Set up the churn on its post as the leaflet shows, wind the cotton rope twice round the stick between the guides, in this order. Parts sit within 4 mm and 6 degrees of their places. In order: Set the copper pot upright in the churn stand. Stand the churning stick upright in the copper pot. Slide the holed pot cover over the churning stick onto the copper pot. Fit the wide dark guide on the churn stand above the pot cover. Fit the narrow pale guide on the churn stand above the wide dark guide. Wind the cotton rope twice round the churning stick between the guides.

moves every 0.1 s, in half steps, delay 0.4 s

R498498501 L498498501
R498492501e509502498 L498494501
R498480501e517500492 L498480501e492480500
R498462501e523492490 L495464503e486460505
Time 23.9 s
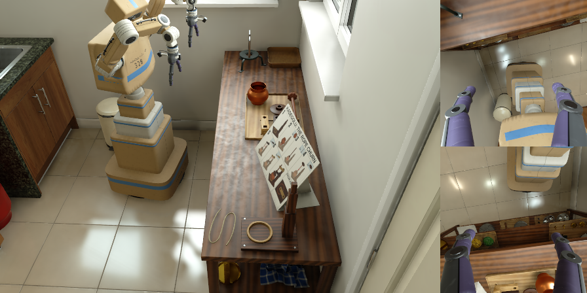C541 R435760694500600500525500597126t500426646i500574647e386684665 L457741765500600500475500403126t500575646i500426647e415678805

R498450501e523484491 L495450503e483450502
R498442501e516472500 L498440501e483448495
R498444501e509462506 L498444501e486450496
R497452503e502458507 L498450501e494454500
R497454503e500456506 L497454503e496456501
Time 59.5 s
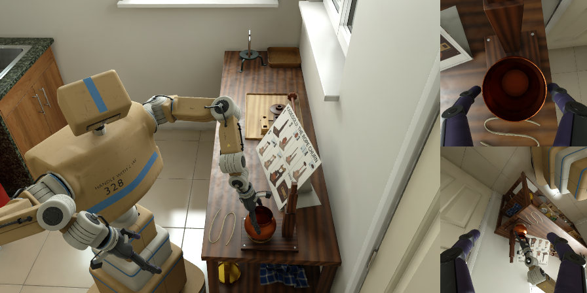C541 R444727396544585530444500583115t500434646i500565647e357676374 L532794478535594497486502401114t500566646i500436647e501700526

R499498504500504500500 L480444505500498500500t500494501i500506500
R498496506500520500500 L478426513498494499500t500487500i500512500
R498496508500540500500 L484422523496486499500t500488500i500512500
R499494510498550499500 L497422545488468497500t500493500i500512500
R501496511498550499500 L510420565482452497500t500496500i500512500
R502496509500534500500 L519420577478444496500t500497500i500512500e493448573
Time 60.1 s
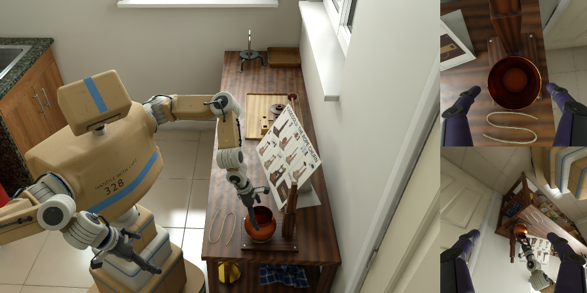C541 R444727396544585529446500584115t500434646i500565647e357676374 L530787479535594497487502401108t500562646i500438647e500697527

L521420578478442496500t500495500i500512500e486444571
L518422573478444496500t500492500i500512500e477444564
L518422573478444496500t500491500i500512500e477456564
L519420577478442496500t500491500i500512500e473458563
L520420575480444497500t500491500i500511500e471462556
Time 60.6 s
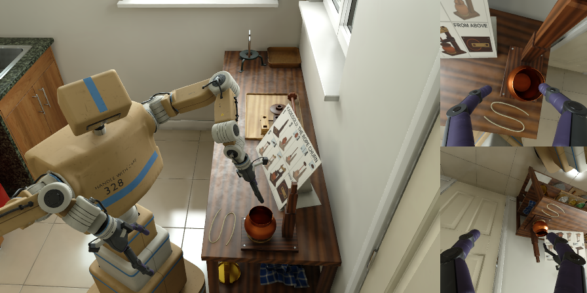C541 R445727398552585512478500598115t500434646i500565647e356675375 L531767492539592497521488403078t500551646i500457647e500685541

L520420575481444495500t500489500i500505500e464462551
L517428569481448495500t500488500i500504500e464466542
L509450546488464497500t500495500
L503478519t500495499i500513497
L499496502500498500500t500495500i500501500
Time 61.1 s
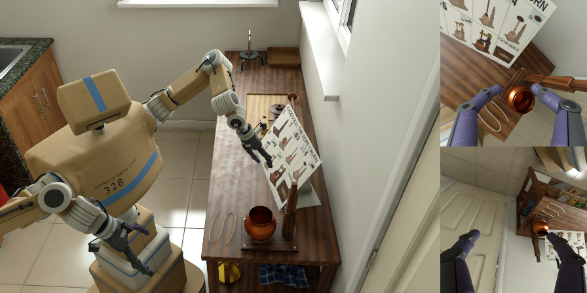C541 R445727397552585512478500598115t500434646i500565647e356675375 L536747511543590499563469429047t500537646i500474647e493672560

Lt500491498i500510497
L498498501t500498500i500495501
hold
Lt500502501
R496498501 L498498499
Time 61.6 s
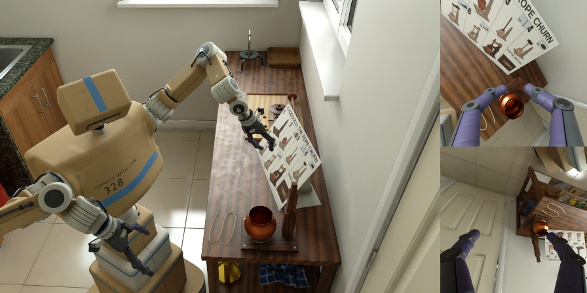C541 R445727397551585512478500598115t500434646i500565647e356675375 L539740518544590501576463446028t500525646i500481646e488668566

R496498499 L497498497
hold
hold
hold
hold
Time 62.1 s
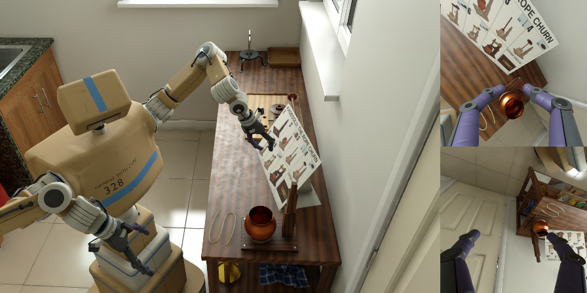C541 R445727397552585512478500598115t500434646i500565647e356675375 L539740518544590501576463446030t500524646i500477646e488668566

B498502499
B496505498
B492510497
L498496506500500500500 B488515496
B485519495
B482524493
B479527492
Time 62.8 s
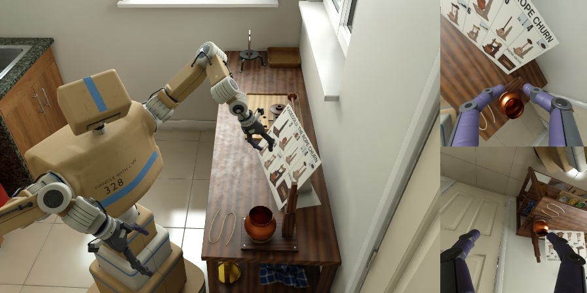C541 R444727398552585512479499598115t500434646i500565647e355675376 L538740518544590501575463445030t500524646i500477646e488668567

B475532491
B473535491
B470539490
B467542489
B466545488
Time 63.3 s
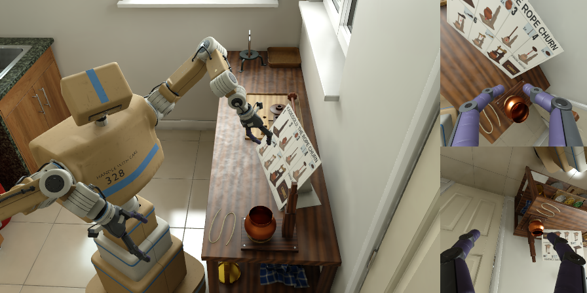C541 R441727410552585511481500598115t500434646i500565647e351675390 L538739529544590501574464444030t500524646i500477646e488668578

B464548487
B461551486
B460552485
B459554485
B458555485
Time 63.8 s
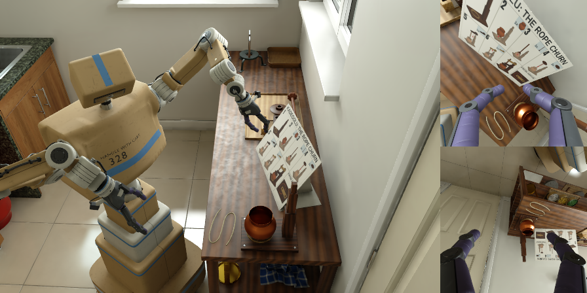C541 R436727434552585509484500599115t500434646i500565647e346675416 L537739549544590499572463441030t500524646i500477646e490668600

B456557485
B456557484
B457556485
B457557485
B458556485
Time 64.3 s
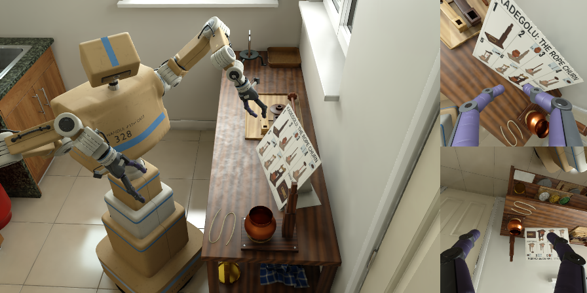C541 R431727465553585506489500599115t500434646i500565647e340675452 L538739574544590497569463437030t500524646i500477646e493668628

B458556484
B459553485
B460552486
B462550487
B464547487
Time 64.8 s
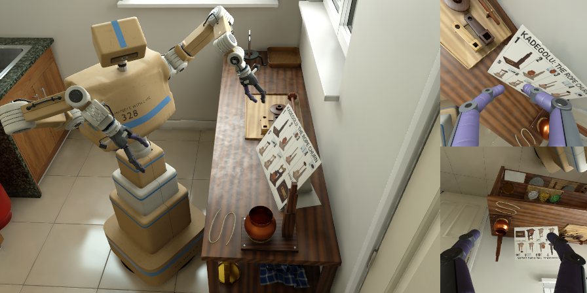C541 R427727499553585503495500600115t500434646i500565647e335675492 L540739603544590494565464434030t500524646i500477646e498668658

B466545488
B468542488
B470539489
B473535490
B476531492
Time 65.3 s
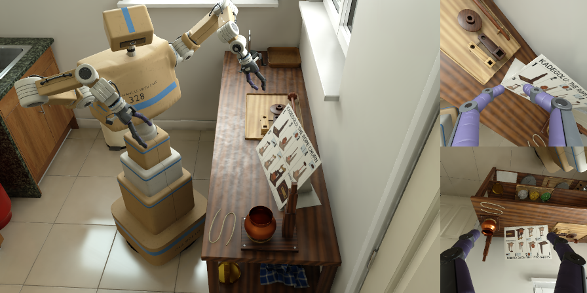C541 R425727530553585500500500600115t500434646i500565647e333675527 L543739628544590492562463431030t500524646i500477646e504668685

B479528493
B482523494
B485519494
B489514496
B492511497
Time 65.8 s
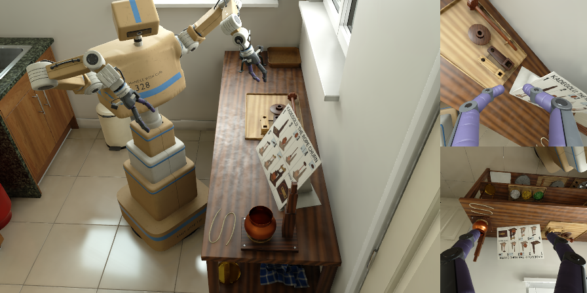C541 R425727553553585498503500600115t500434646i500565647e333675553 L546739647543590490559463428030t500524646i500477646e509668705

B495506499
hold
hold
hold
hold
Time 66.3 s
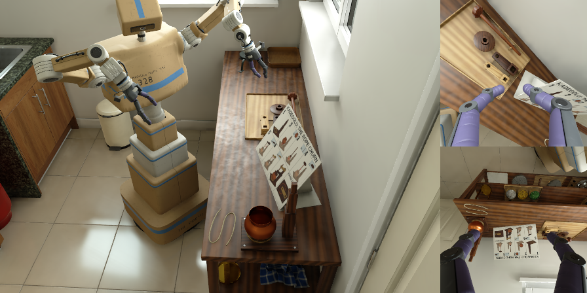C541 R425727564553585497505500600115t500434646i500565647e333675566 L548739655543590489558463427030t500524646i500477646e512668715

hold
L525530523496488501500
L551562542492478500500
L564580554487472501500
L564580554487472501500
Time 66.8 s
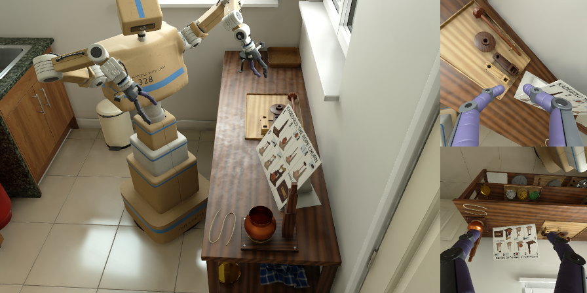C541 R425727564553585498505500600115t500434646i500565647e333675567 L547739656543590490558463427030t500524646i500477646e512668715

L563578553488472499500e537568534
L563578553488472499500e537578534
L563578552488472499500e532584535
L564578554488472499500e525580531
L564578554488470499500e519580530
